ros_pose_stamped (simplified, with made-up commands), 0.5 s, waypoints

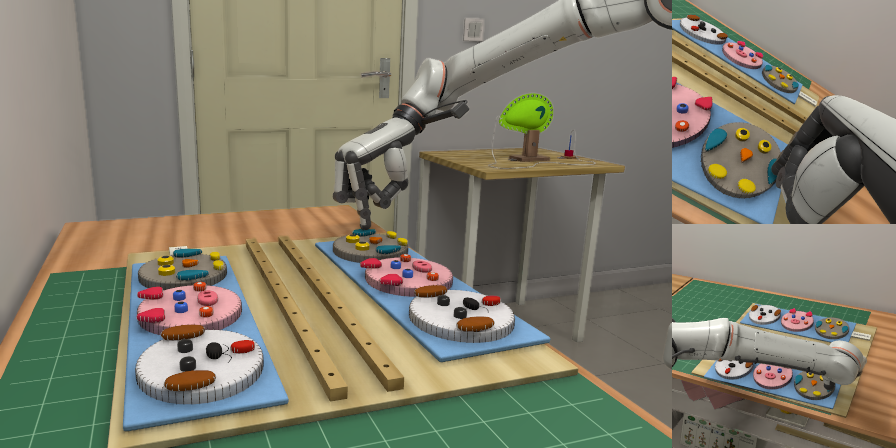R 551 -434 57, 11 13 -99, 99 3 11, 0, tips 30 63 114, 25 67 176, 9 62 105, -14 57 94, -32 55 85. Base. Camera 909 497 321, -30 -92 -26, -95 31 1
pose: {position: {x: 0.5507, y: -0.4341, z: 0.0572}, orientation: {x: -0.692, y: -0.717, z: -0.085, w: 0.006}}
gripper: {position: 0.0000}
thumb: {thumb_x: 0.0297, thumb_y: 0.0626, thumb_z: 0.1139}
index: {index_x: 0.0248, index_y: 0.0668, index_z: 0.1764}
middle: {middle_x: 0.0086, middle_y: 0.0615, middle_z: 0.1051}
ring: {ring_x: -0.0145, ring_y: 0.0567, ring_z: 0.0936}
little: {little_x: -0.0318, little_y: 0.0553, little_z: 0.0846}
base: {forward: 0.0000, left: 0.0000, turn_left: 0.000}

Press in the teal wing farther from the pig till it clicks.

pose: {position: {x: 0.5521, y: -0.4330, z: 0.0706}, orientation: {x: -0.690, y: -0.719, z: -0.077, w: 0.016}}
thumb: {thumb_x: 0.0301, thumb_y: 0.0632, thumb_z: 0.1146}
index: {index_x: 0.0237, index_y: 0.0700, index_z: 0.1773}
middle: {middle_x: 0.0087, middle_y: 0.0615, middle_z: 0.1051}
ring: {ring_x: -0.0145, ring_y: 0.0567, ring_z: 0.0935}
base: {forward: -0.0001, left: -0.0004, turn_left: -0.001}
